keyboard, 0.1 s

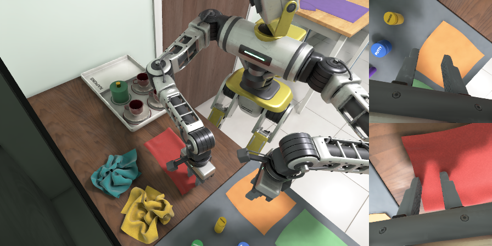R 71 734 385, 0 100 0, -61 0 79, 29. L 214 597 286, -15 99 8, 47 0 88, 36. Base. Camera 750, 4 76 65, 100 -5 0

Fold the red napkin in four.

R> f2
